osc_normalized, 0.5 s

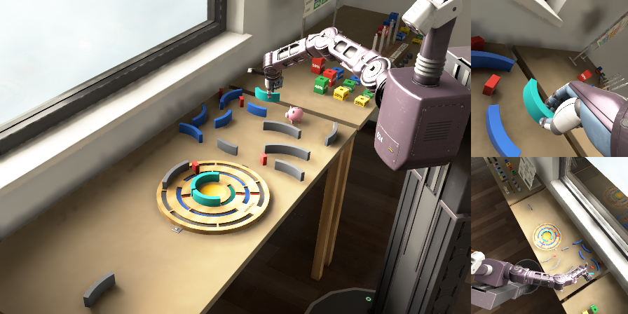R 198 -744 868, -1 1 -100, -43 -90 0, 10, tips 12 27 104, 19 49 105, 6 49 105, -8 33 52, -17 31 48. Base. Camera 798 1035 1847, -21 -80 -56, -97 23 3

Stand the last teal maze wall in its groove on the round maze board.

[0.266, 0.178, 0.226, -0.008, -0.001, 0.244, 1.00, 0.000, 0.000, 0.000, 0.000, 0.000, 0.000, 0.000, 0.000, 0.000, 0.000, 0.000, 0.000, 0.000, 0.000, 0.000, 0.000, 0.000, 0.000]
